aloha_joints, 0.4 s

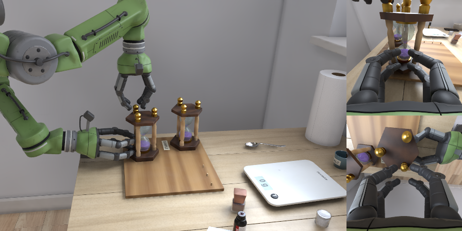R joints -41 13 46 50 126 141 -21, 456 134 157, 0 0 -100, -99 -14 0, 25, tips 18 -21 146, 18 20 147, -18 17 146, -18 -17 146. L joints -51 -17 -9 95 69 66 2, 437 86 49, 98 11 -16, 11 -99 1, 13, tips 18 15 146, 18 -15 146, -18 -15 147, -18 15 147. Torso joints 725. Base. Camera 414 -733 506, 16 90 -41, 99 -16 4
[-0.895, -0.302, -0.163, 1.666, 1.210, 1.153, 0.028, 0.11, 0.018, 0.015, 0.146, 0.018, -0.015, 0.146, -0.018, -0.015, 0.147, -0.018, 0.015, 0.147, -0.723, 0.232, 0.796, 0.880, 2.192, 2.452, -0.366, 0.19, 0.018, -0.021, 0.146, 0.018, 0.020, 0.147, -0.018, 0.017, 0.146, -0.018, -0.017, 0.146, 0.725, 0.000, 0.000, 0.000]

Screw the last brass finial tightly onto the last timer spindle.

[-0.888, -0.299, -0.172, 1.655, 1.222, 1.142, 0.039, 0.11, 0.018, 0.015, 0.146, 0.018, -0.015, 0.147, -0.018, -0.017, 0.147, -0.018, 0.016, 0.147, -0.726, 0.093, 1.038, 0.732, 2.257, 2.365, -1.206, 0.18, 0.018, -0.020, 0.146, 0.018, 0.020, 0.147, -0.018, 0.019, 0.147, -0.018, -0.019, 0.146, 0.725, 0.000, 0.000, 0.000]
